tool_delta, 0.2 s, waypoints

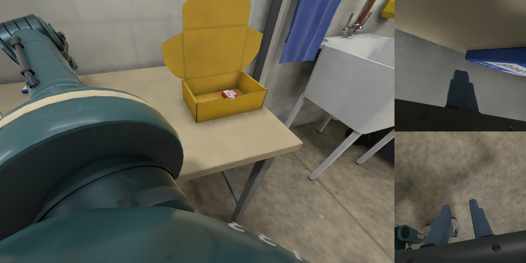R 503 310 -127, 14 98 11, 61 0 -80, 29. L -621 294 695, -68 42 60, -65 2 -76, 0. Base. Head 54 44. Camera 339, 0 69 72, 100 0 0

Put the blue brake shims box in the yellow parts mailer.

R500500500 L503507517497497499500 B500500500 E499500
